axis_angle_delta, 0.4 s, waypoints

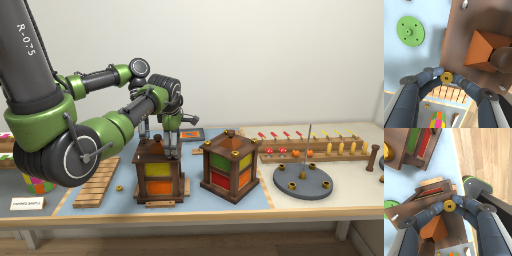R 500 -89 191, -5 -3 -100, -86 -50 5, 15, tips 0 -16 144, 12 16 146, -12 17 147. L 510 71 191, 3 4 -100, -68 -74 -5, 16, tips 0 17 144, 12 -16 146, -12 -17 146. Base. Camera -33 -633 624, 69 60 -42, 64 -77 -4

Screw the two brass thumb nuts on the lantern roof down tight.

right position: 0.1 0.1 0.3; rotation: 0.02 -0.01 1.00 31.3; gripper: 2.3; thumb: 0.0 -0.4 0.0; index: 0.0 0.4 0.0; middle: 0.0 0.4 0.0
left position: 0.0 -0.1 0.3; rotation: -0.02 0.00 1.00 31.2; gripper: 2.4; thumb: 0.0 0.3 0.0; index: 0.0 -0.4 0.0; middle: 0.0 -0.4 0.0
base: 0.0 0.0 0.0
